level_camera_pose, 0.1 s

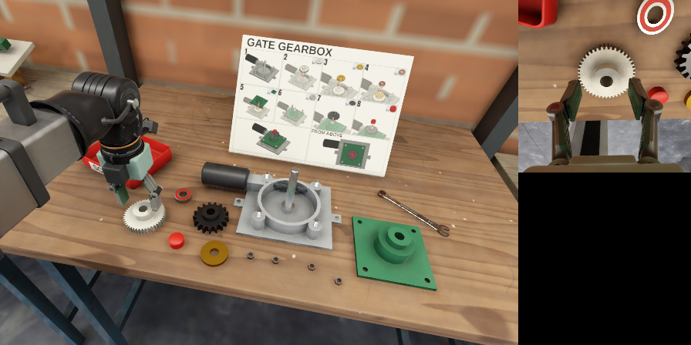R -212 456 396, 0 100 0, 99 0 -16, 58. Base. Camera 512, 4 68 74, 100 -6 0
R447614349500600500599500484058 B500500500

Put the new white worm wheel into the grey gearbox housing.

R448619349
